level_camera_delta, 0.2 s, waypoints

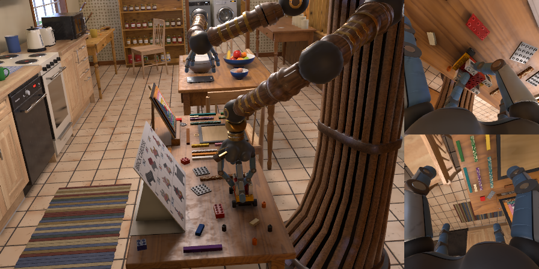R -18 523 2236, 0 100 0, -83 0 -56, 195, tips 0 -110 179, 109 0 179, 0 109 179, -109 0 179. L 101 739 1266, 2 100 0, -100 2 -4, 21, tips 0 20 179, 144 0 160, 0 -20 179, -141 0 161. Base. Camera 1598, -2 39 92, 100 4 0

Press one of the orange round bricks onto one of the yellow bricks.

R500500500t500500500i500500500m500500500r500500500 L502485499500496500506t500503500i501500499m500496500r496500497 B500500500
